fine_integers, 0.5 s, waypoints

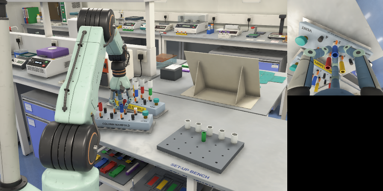R 484 281 118, 0 1 -100, -30 96 1, 19, tips 0 -18 146, 15 9 146, -15 9 146. Base. Camera -403 -520 635, 74 56 -37, 59 -81 -4
48412,28091,11770,-4692,31012,149,1931,0,-1831,14602,1512,890,14615,-1464,884,14581,0,0,0

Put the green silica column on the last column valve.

48412,28091,12970,-4692,31013,146,2482,0,-1992,14650,1697,1018,14613,-1746,997,14636,-36,14,0
